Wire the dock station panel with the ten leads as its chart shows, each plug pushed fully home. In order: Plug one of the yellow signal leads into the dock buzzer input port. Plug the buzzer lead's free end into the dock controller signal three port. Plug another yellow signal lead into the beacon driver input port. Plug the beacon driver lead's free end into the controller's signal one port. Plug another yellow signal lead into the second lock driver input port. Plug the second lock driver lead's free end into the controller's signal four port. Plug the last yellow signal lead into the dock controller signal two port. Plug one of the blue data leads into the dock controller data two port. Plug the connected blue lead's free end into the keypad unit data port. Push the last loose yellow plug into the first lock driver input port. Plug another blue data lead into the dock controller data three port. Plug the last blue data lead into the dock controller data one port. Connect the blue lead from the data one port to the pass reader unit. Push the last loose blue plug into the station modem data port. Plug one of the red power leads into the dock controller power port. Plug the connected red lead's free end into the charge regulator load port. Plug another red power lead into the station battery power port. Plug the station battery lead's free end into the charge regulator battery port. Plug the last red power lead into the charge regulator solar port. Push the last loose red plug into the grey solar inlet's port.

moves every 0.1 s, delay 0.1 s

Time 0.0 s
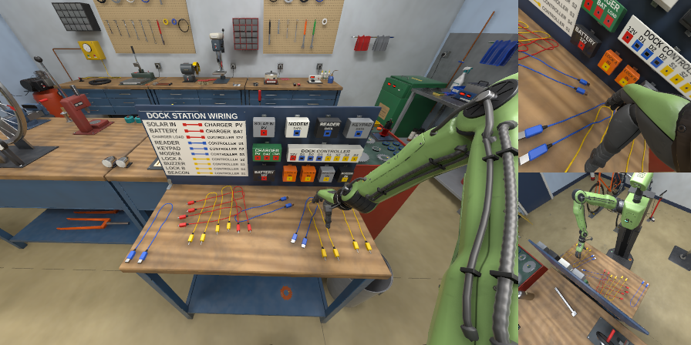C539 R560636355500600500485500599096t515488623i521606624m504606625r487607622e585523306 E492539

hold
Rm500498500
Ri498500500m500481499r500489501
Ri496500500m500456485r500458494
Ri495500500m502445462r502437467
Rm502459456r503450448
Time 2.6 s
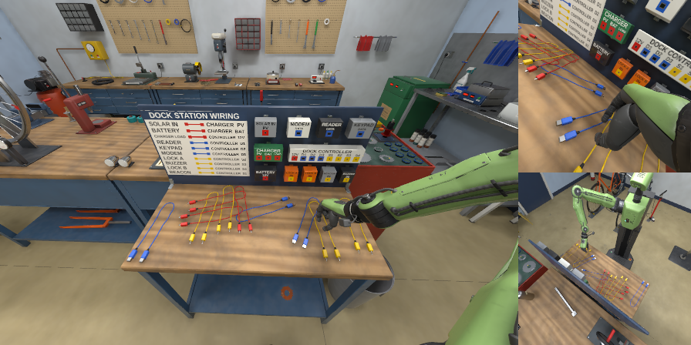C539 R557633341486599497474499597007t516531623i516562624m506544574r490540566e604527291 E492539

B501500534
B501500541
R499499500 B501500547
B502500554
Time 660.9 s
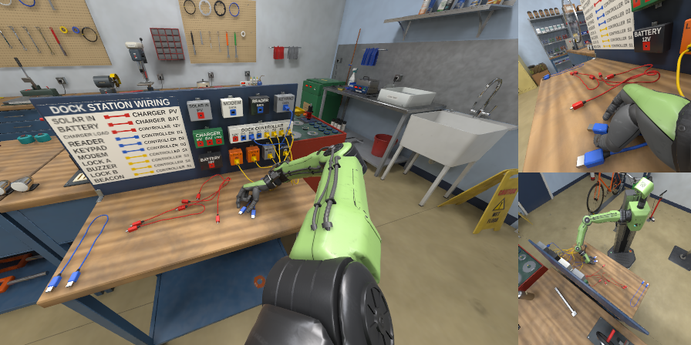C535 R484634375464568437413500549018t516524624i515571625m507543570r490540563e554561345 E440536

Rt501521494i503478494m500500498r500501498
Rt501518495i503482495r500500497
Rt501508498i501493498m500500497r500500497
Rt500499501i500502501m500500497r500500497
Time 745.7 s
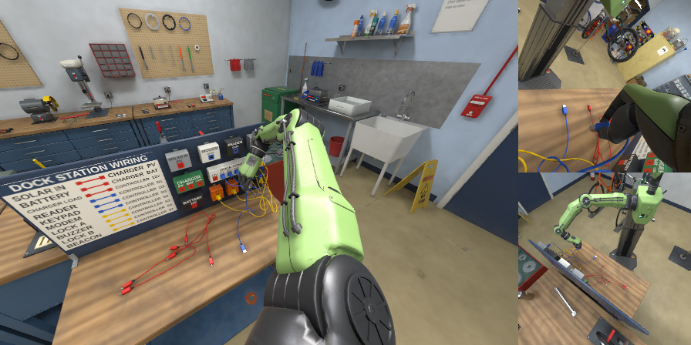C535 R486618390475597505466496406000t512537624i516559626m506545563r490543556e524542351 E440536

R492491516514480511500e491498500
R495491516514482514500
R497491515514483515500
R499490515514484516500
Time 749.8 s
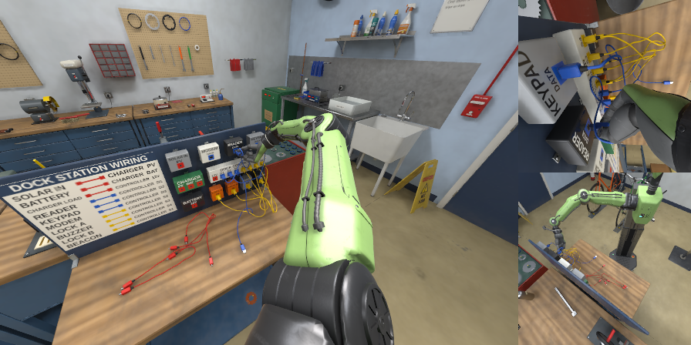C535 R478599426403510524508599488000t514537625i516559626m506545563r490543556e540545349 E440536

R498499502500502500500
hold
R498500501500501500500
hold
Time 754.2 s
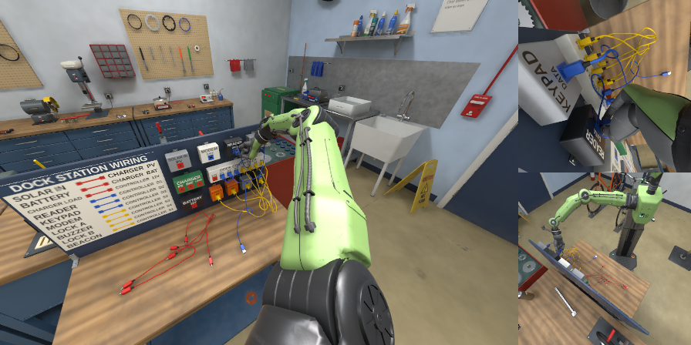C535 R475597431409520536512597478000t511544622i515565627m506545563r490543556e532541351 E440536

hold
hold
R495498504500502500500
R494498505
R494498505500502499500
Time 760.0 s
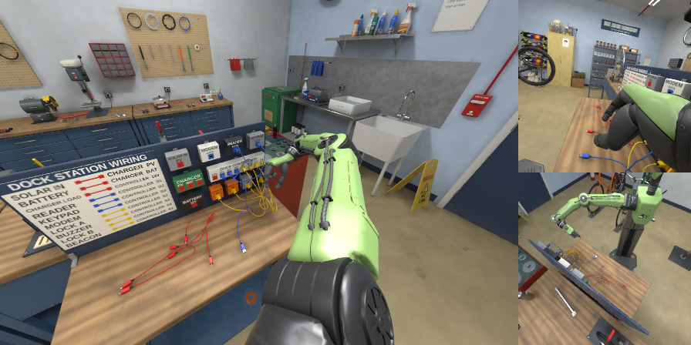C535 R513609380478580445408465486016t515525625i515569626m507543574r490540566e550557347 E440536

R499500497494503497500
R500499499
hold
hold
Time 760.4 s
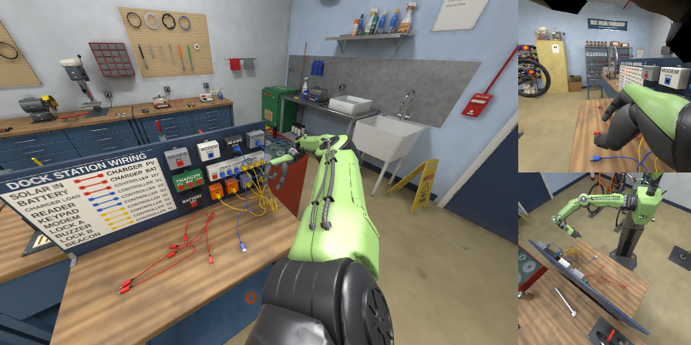C535 R513608378479575437405469494016t515525625i515569626m507543574r490540566e551557346 E440536

hold
hold
B499500504
B495500517
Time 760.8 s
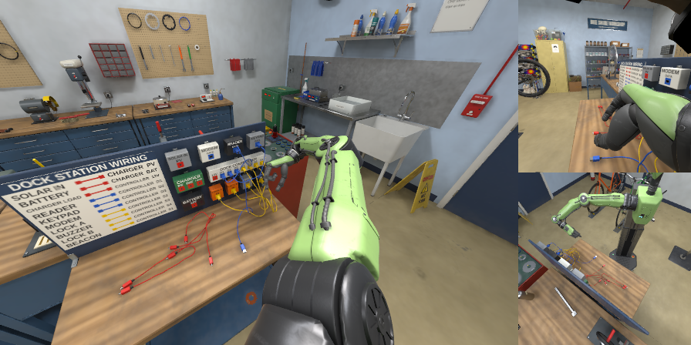C535 R513609378479575437405468494016t515525625i515569626m507543574r490540566e551558346 E440536

B490500535
R498499498 B486499551
B483499560
R498500499 B482499563
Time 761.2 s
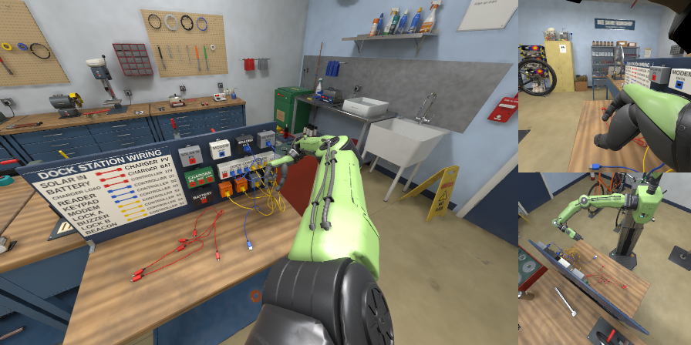C535 R513609378479575437405468494016t515525625i515569626m507543574r490540566e551558346 E440536

B483499559
B486499550
B490500536
R501500500 B495500517
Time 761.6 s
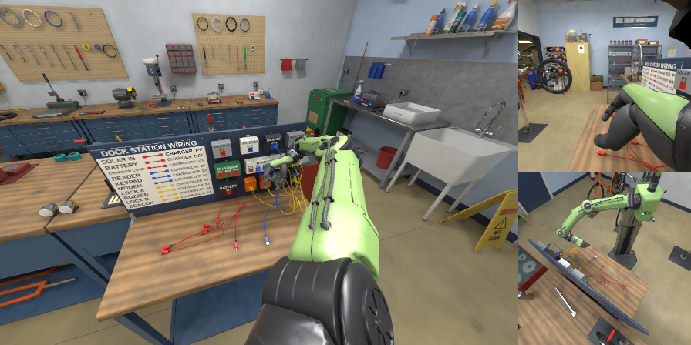C535 R512609378479575437405468494016t515525625i515569626m507543574r490540566e551557347 E440536

R501500501
R502500501
R501500500
hold
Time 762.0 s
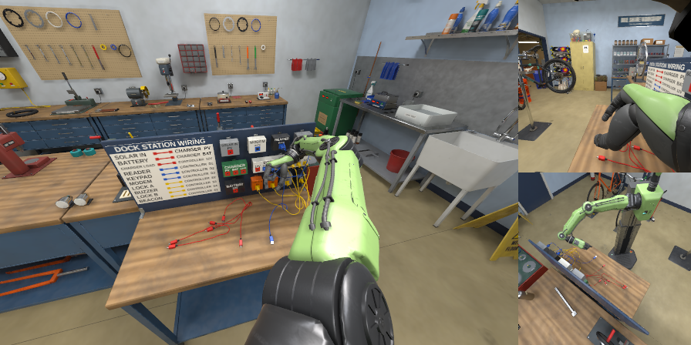C535 R513609378479575437405468494016t515525625i515569626m507543574r490540566e551558346 E440536

hold
hold
R500501500
R500504500e500504500
R500509500e500510500
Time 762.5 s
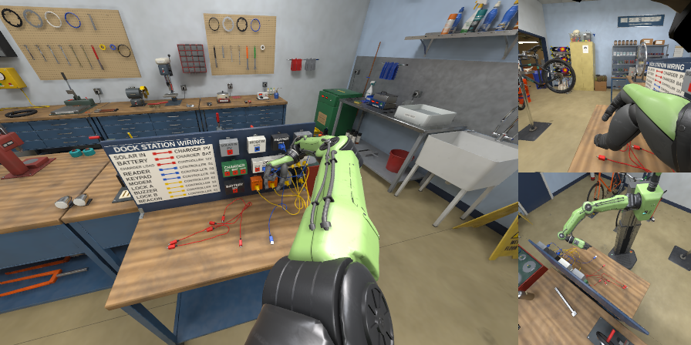C535 R513609378479575437405468494016t515525625i515569626m507543574r490540566e551558346 E440536

R500515500e500516500
R500521500e500520500
R500526500e501522500
R500526500e501523500
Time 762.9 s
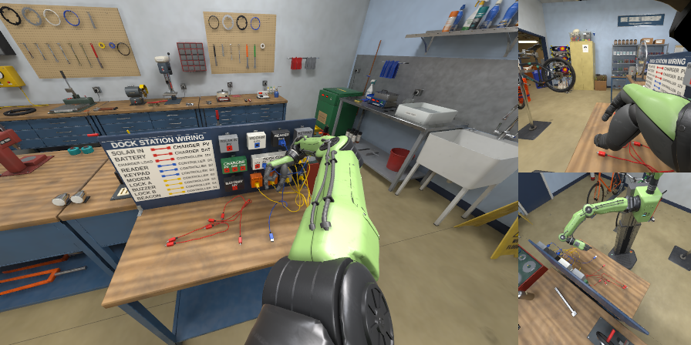C535 R513609378479575437405468494016t515525625i515569626m507543574r490540566e551558346 E440536

R499524500e500522500
R499523500e500522500
R500522501e500522500
R500523501e500522500
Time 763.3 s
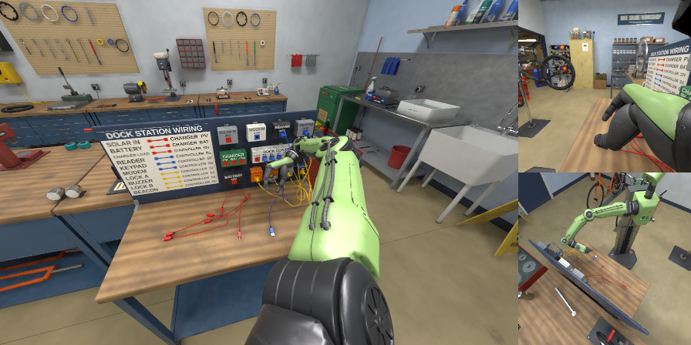C535 R513610378479575437405469494016t515525625i515569626m507543574r490540566e551558346 E440536

R500522501e500522500
R500522500e500522500
R500522500e500522500
R499522500e500522500
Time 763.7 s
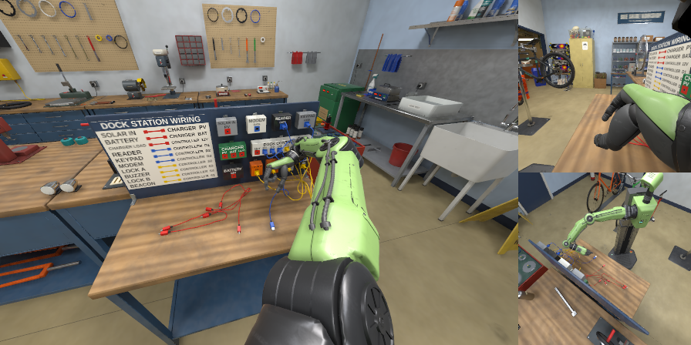C535 R513610378479575438405469494016t515525625i515569626m507543574r490540566e551558346 E440536

R499522501e500522500
R500522501e500522500
R500520501e500521500
R500516500e499520500
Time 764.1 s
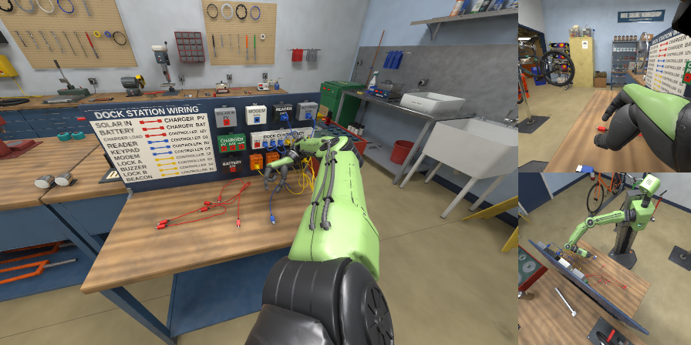C535 R513610378479575438405469494016t515525625i515569626m507543574r490540566e551558346 E440536

R500509500e499512500
hold
hold
hold
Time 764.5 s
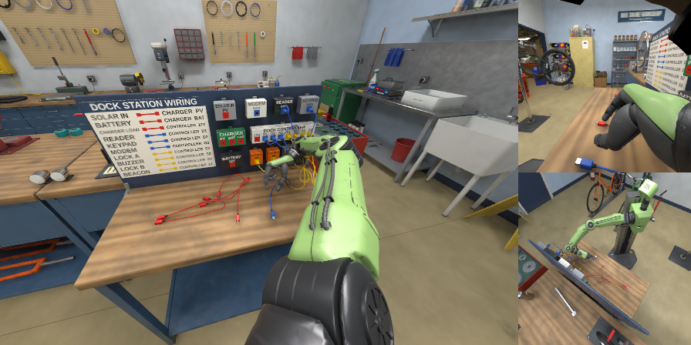C535 R513609378479575437405468494016t515525625i515569626m507543574r490540566e551557346 E440536

hold
hold
R500504499499499494500
R500510499498499487500
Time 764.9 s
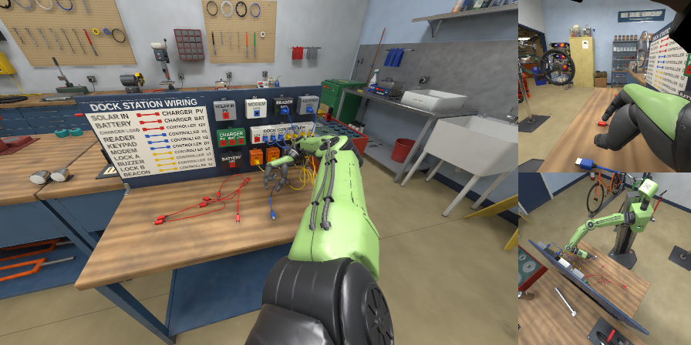C535 R513609378480575437405469494016t515525625i515569626m507543574r490540566e551558346 E440536

R498523503500501481500
R496535507504503477500
R497534510507503482500
R498524511508503491500
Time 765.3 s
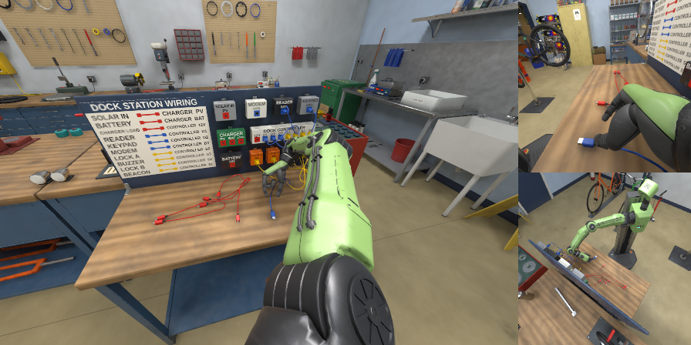C535 R513621380501579439400498496016t515525625i515569626m507543574r490540566e544554349 E440536

R499512507506502497500
hold
R500500501
hold
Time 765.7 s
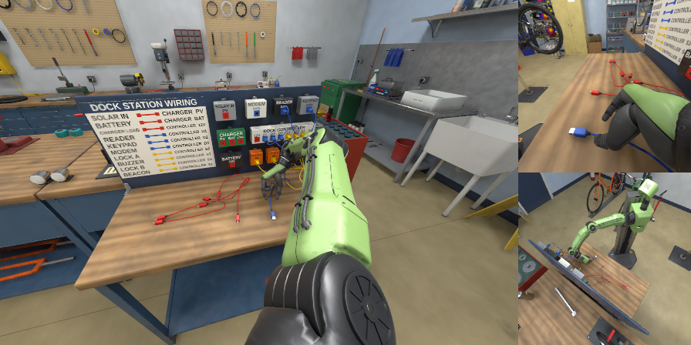C535 R513625382504583444400503498016t515525625i515569626m507543574r490540566e542554350 E440536

hold
hold
R500503490497497501500
R500506481494494501500
R500510476493492501500
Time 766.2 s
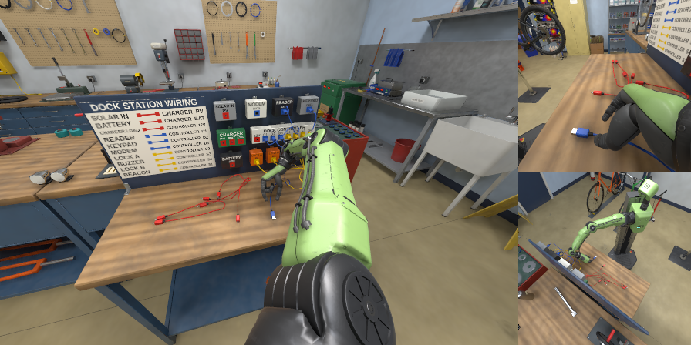C535 R513626379505581442400502495016t515525625i515569626m507543574r490540566e542554350 E440536

R500514476494492501500
R501515482497495500500
R501515489
R500512494501499499500
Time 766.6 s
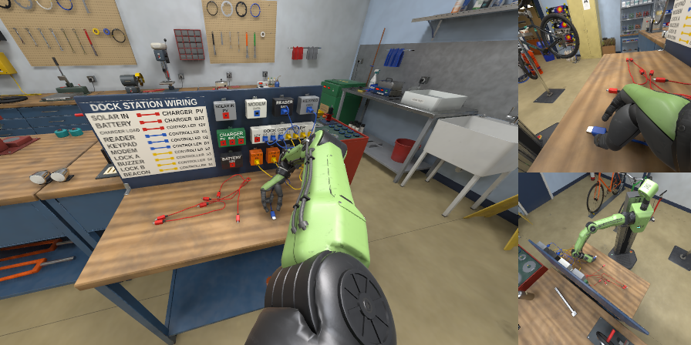C535 R514632371510577437401501486016t515525625i515569626m507543574r490540566e542555350 E440536

R500509498502500499500
hold
R500501500
hold
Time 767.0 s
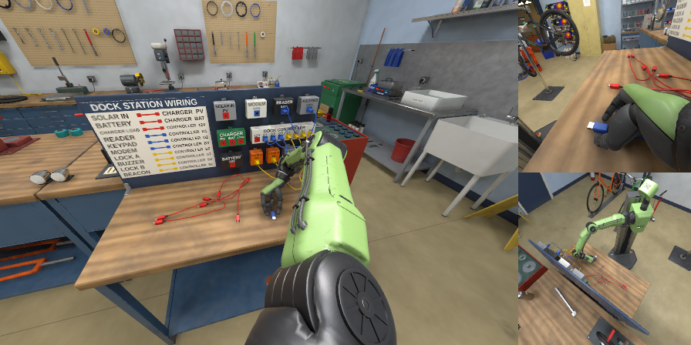C535 R514635370510578439401502486016t515525625i515569626m507543574r490540566e542556350 E440536

hold
R500501500t500505499i500495499
Rt501512497i501488497m500501498r500500498
R501501500t502519495i503481494m500500497r500500497
Rt503525491i504476490m500500497r500500497
Rt502522491i503479491m500500497r500500497
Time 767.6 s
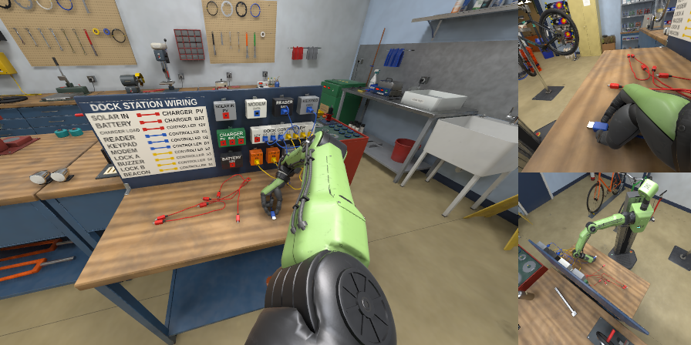C535 R514635370510578439401502486004t516533623i516560624m507544572r490540565e542556350 E440536

Ri503479491m500500497r500500497
Rt502521491m500500497r500500497
Ri504478491m500500497r500500497
Rt503520492m500500497r500501497
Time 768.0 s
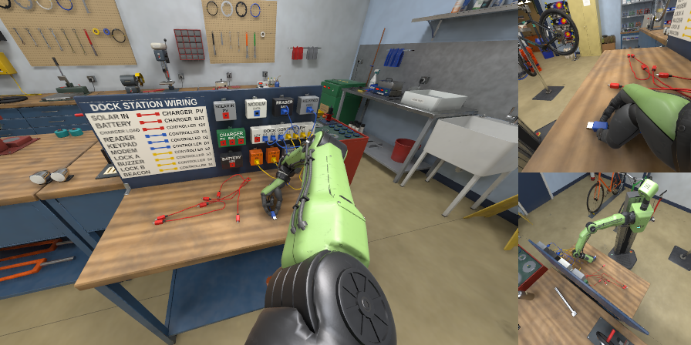C535 R514635370510578439401502486001t515536622i521560624m507543568r490540561e542556350 E440536

hold
Rt506519492i499477489m500500497r500501498
hold
Rt507520492m500501498r500501498
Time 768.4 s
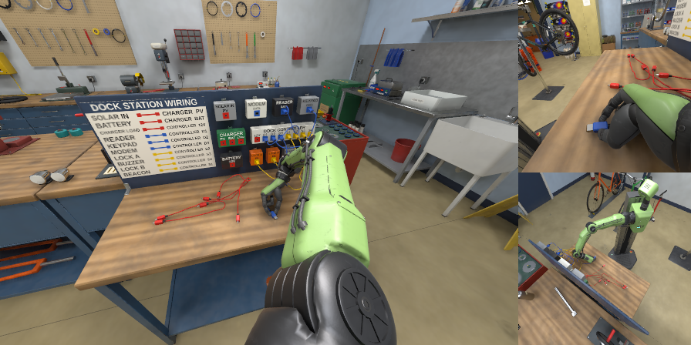C535 R514635370510578439401502486001t513536622i520560624m507544565r490542558e542556350 E440536

hold
Ri502478491m500501499r500501499
hold
hold
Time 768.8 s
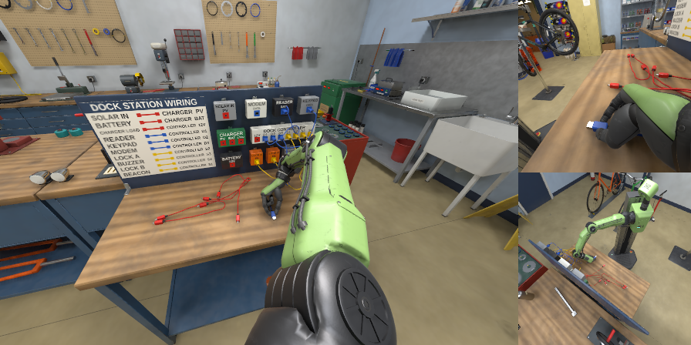C535 R514635370510578439401502486002t517535623i520559624m507545563r490543556e542556350 E440536

Ri495478489
Rt507522491i494477488
Rt509522491
Ri500477489
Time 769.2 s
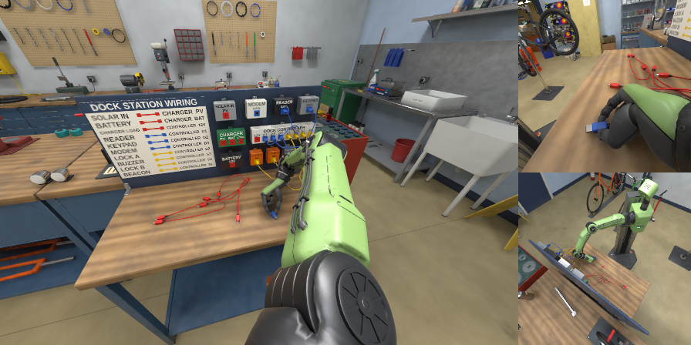C535 R514635370510578439401502486002t514535622i520559625m507545563r490543556e542556350 E440536

Ri503479490
hold
Rt500523491
hold
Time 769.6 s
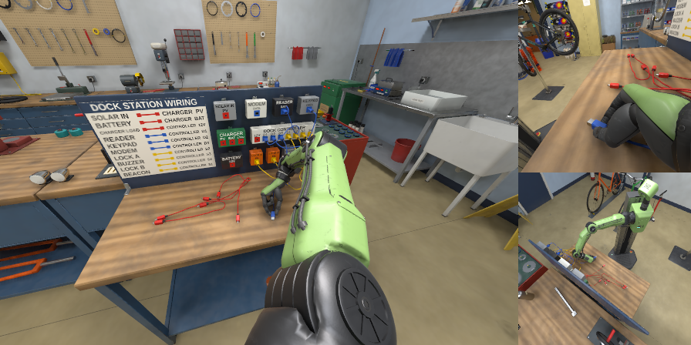C535 R514635370510578439401502486002t522535623i516559624m507545563r490543556e542556350 E440536

hold
Rt498522491
hold
hold
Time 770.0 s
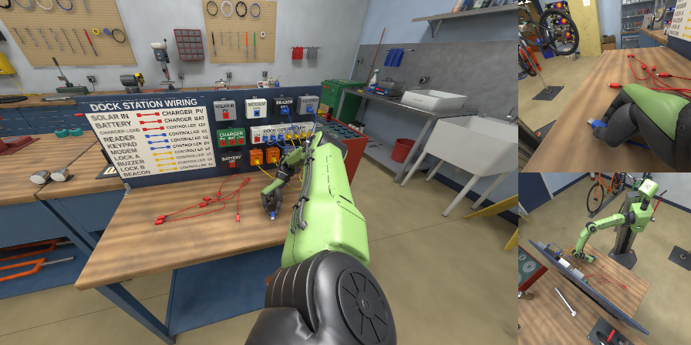C535 R514636370510578439401502486002t522535623i516559624m507545563r490543556e542556350 E440536

Rt497522491i504478490
Rt498514495i502486495
Rt500502499i500497499
Rt502499500i499501500
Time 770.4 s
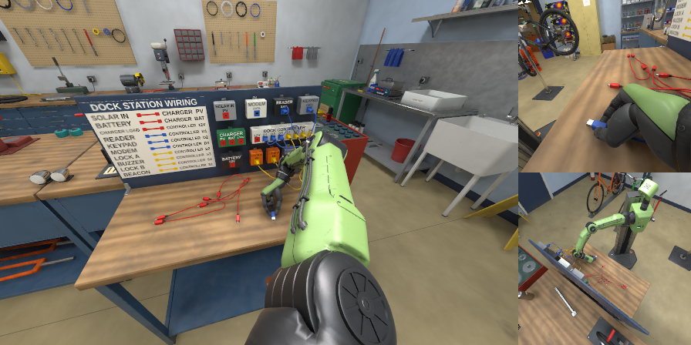C535 R514636370510578439401502486003t519535623i517560624m507545563r490543556e542556350 E440536

Rt502498500i500502500
Rt501497500i500503500
hold
Rt500497500m500500501
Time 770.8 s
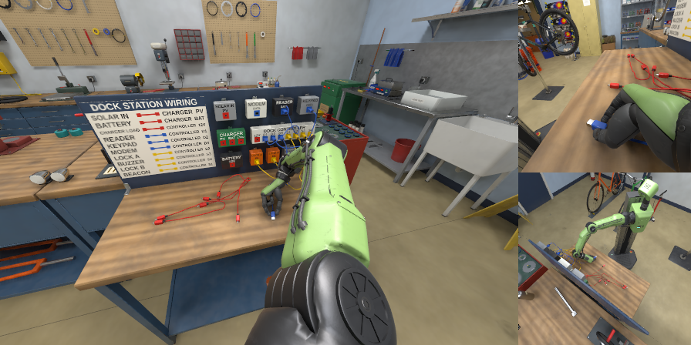C535 R514635370510578439401502486007t521532623i516562625m507545563r490543556e542556350 E440536

Rt497497500i499502500m500499505r500498504
Rt496497501i499502501m500499506r500497506
Rt496498501i499502501m500499503r500498506
Ri500503501m500500502r500500505
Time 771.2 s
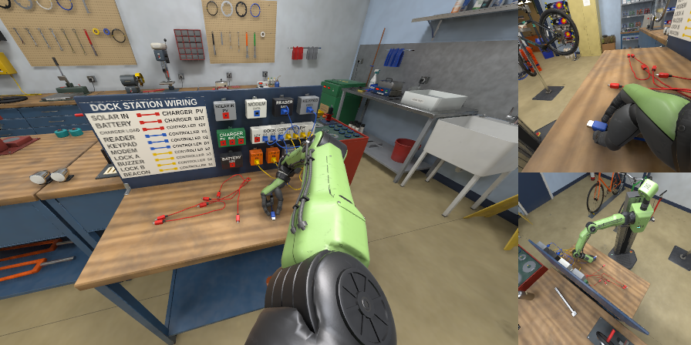C535 R514635370510578439401502486011t519528624i515564625m507544567r490541559e542556350 E440536

Rm500500502
hold
R500501499500502501500t498501500i499501500m499500506r500500502
R500502498498506502500
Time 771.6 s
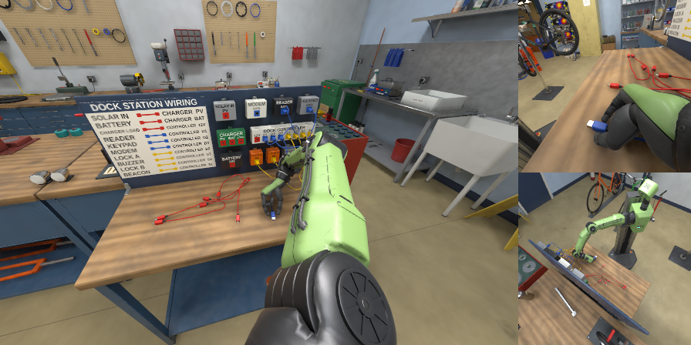C535 R514635370510578439401502486013t517527624i516565625m507543569r490541564e542556350 E440536

R501502498497507501500t499501500m500500502
R501502499498504501500m500500501
Rt499500500
hold
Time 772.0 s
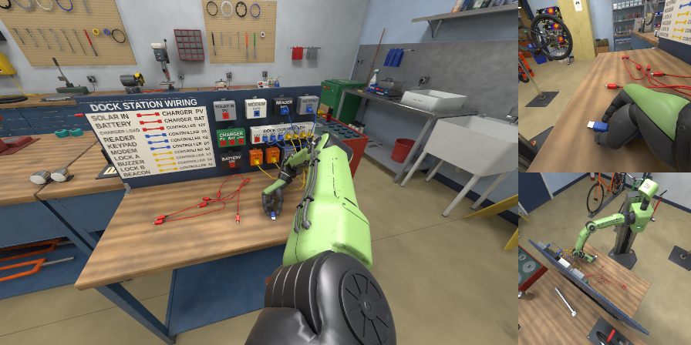C535 R514635369504577436400500494011t516528624i515566625m506543573r490541565e545557349 E440536

Rt499505500i500496500
hold
Ri500496500
Rt499505500i500495500
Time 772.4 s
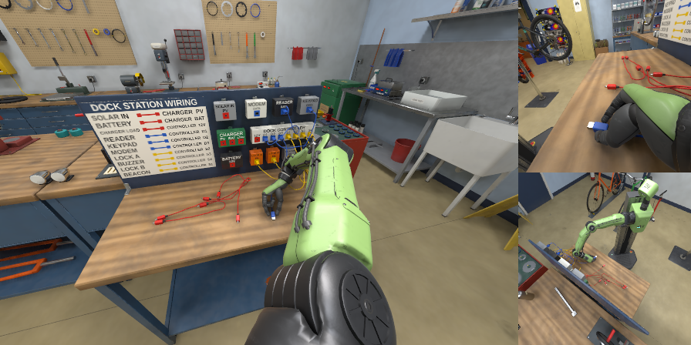C535 R514635369504577436400500494007t516531625i515563625m506543574r490541565e546557349 E440536

Rt499505500i501495500
Rt499505500i501494500
Rt499508497i501491497m500500499
Rt501518493i503481492m500500497r500500497
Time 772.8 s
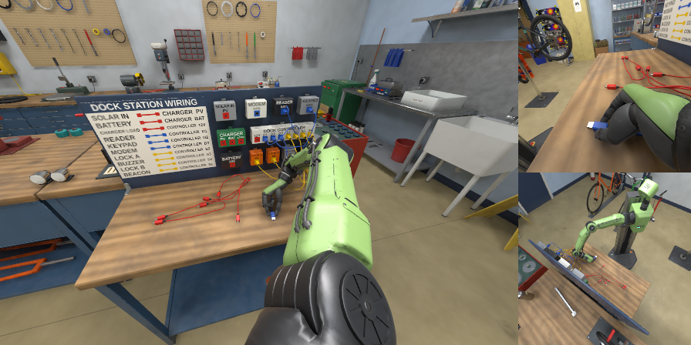C535 R514635369504577436400500494004t516534625i516561627m506543574r490541565e546557349 E440536

Rt502528487i505473486
Ri505474488m500500497r500500497
R500501499500500500500t502529487m500500497r500500497
Rt501528488m500500497
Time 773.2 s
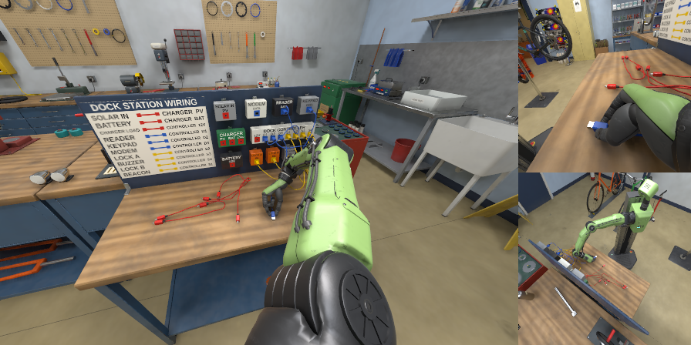C535 R514636369504577436400500494002t517534624i516559625m506543571r490541562e545557349 E440536

Rm500500497r500500497
hold
Rm500500497r500501497
R498497500499500500500
R495486502497500502500m500500497r500501498
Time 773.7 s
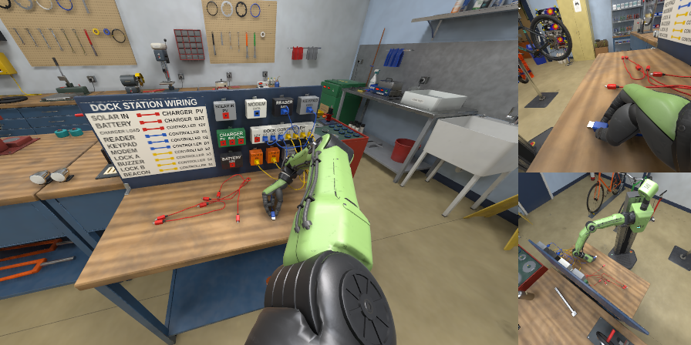C535 R514636369504577436400500494002t517535624i516559625m506544567r490541558e546557349 E440536

R486476504496501504500t502522491i504479491m500500497r500501498
R470473505497506505500t500514496i502487496
R456477506499511506500t501513496i502488496m500501498r500501499
R448484507501514507500t501515495i502485495
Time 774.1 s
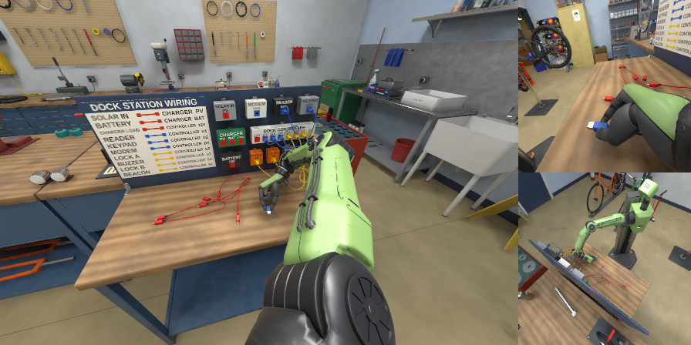C535 R507627371498574433400495498002t516535624i516560625m506544563r490542556e546555348 E440536

R446490507503516507500t501519493i503482493
R446491507504517507500t502521492i504479492
R446489506503518507500t502524490i504476490
R447486506503519508500t503526489i505474488
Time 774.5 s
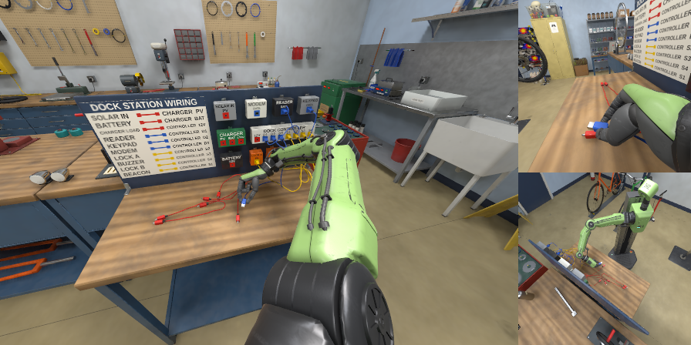C535 R483621374476575439403485519003t516535624i516560625m506545562r490543555e549554347 E440536

R449483506503520509500t503527488i502473487
R453481508502521509500t505527488
R458480509501522508500t506527488
R464480511500522508500
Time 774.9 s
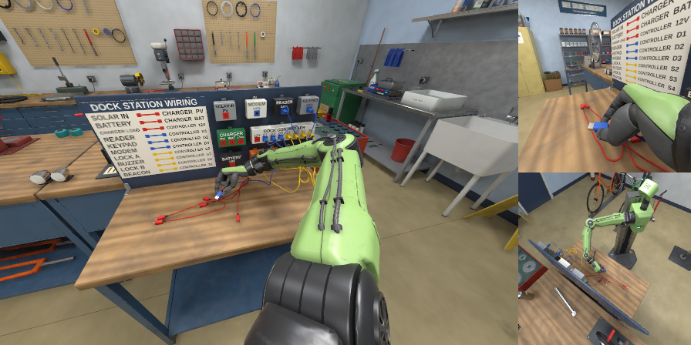C535 R460614377452573451415473545002t515535624i516560625m506545562r490543555e552556346 E440536

R469480513500523508500
R475481515499524508500
R481481515498524509500
R486482516498524509500
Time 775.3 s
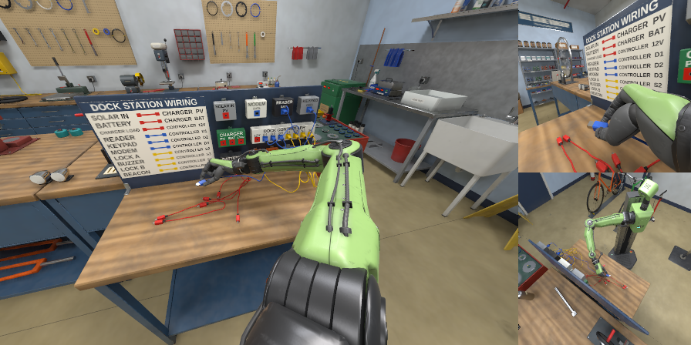C535 R446604383431566471438466570002t518535624i516560625m506545562r490543555e554560345 E440536

R492483516497524508500
R497484516496524508500t501527488
R501485515496524508500t501524490i505476489
R506487514496525508500t501527488i505473487
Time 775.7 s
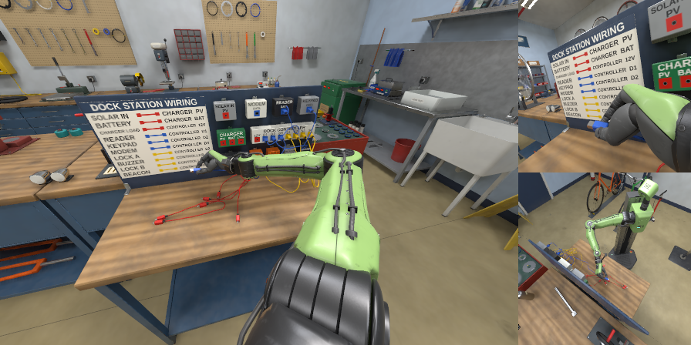C535 R441596391417556496471464589002t518535624i516560625m506545562r490543555e555566344 E440536

R511489514495525508500
R516492512495525508500
R520494510495525507500
R523496508495524507500
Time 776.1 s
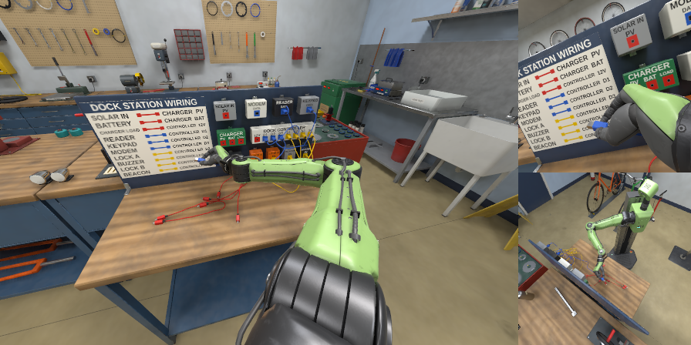C535 R446591398415546524510470595002t517535624i517560625m506545562r490543555e555572343 E440536

R526497506494524507500
R528500504494525507500
R530502501494525506500
R532505497494525506500
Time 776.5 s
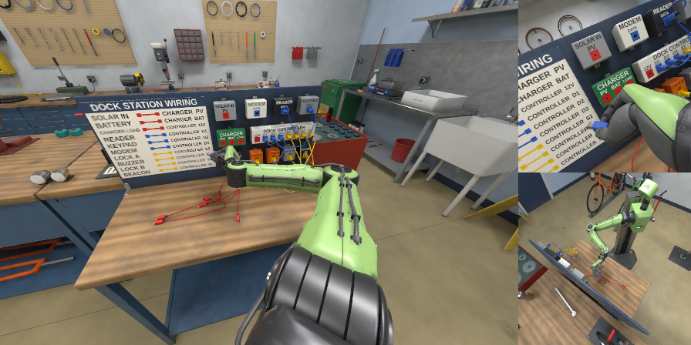C535 R457589402424541550547481586002t517535624i517560625m506545562r490543555e554578343 E440536

R531505495494523505500
R525504494496518503500
R517503496497511502500
R508502498499506501500
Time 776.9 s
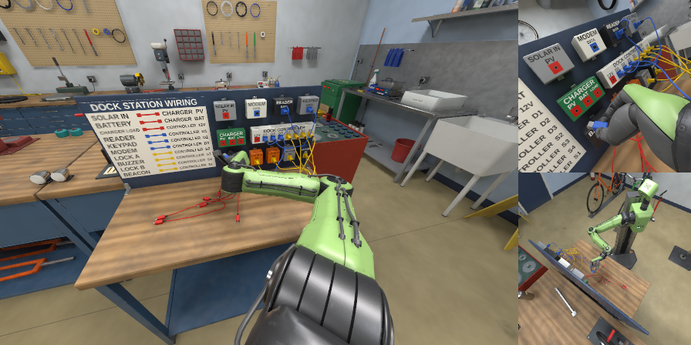C535 R470591401440541569573493568002t517535624i517560625m506545562r490543555e552585341 E440536

Rt501521492i503478491
R500500500500500499500t500513496i501486495m500501500
Rt500512496i501487495
hold
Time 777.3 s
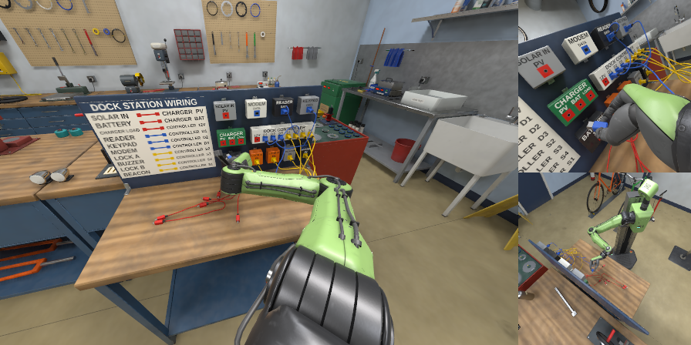C535 R472592401443541571576494564003t517535624i517560626m506545562r490543555e552586341 E440536

Ri502487496
hold
hold
hold
